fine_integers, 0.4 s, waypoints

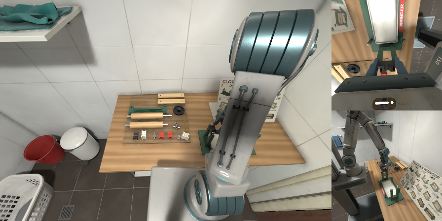R 371 -113 955, 0 18 -98, -100 -3 0, 45. Base. Camera 0 152 1567, 62 1 -79, 2 -100 0
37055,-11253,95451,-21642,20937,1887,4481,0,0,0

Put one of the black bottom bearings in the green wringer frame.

37073,-11256,89705,-21629,20937,1850,3481,-2,0,0
